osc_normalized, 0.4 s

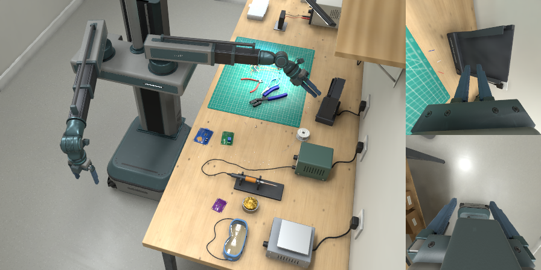R 689 59 16, 0 0 -100, 0 -100 0, 80. L 1 919 115, 12 80 -58, 11 57 81, 15. Camera 1407 816 1399, -61 -20 -77, -30 95 -1

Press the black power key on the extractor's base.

[0.000, 0.000, 0.000, 0.000, 0.000, 0.000, -1.00, 0.179, -0.014, -0.259, -0.383, 0.042, 0.004, 1.00]
